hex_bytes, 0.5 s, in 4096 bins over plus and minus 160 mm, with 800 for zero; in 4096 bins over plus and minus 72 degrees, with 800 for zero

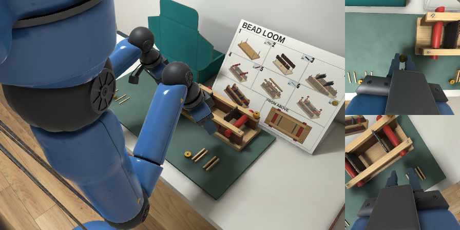R 103 624 600, 43 90 12, 35 -4 -94, 33. L -35 640 808, 27 94 20, 58 1 -82, 18. Base. Camera 734, -1 69 72, 100 1 0

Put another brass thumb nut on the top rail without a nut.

36E7FB6F87558A5987A6CCB8A248757C1802898FFF800800800
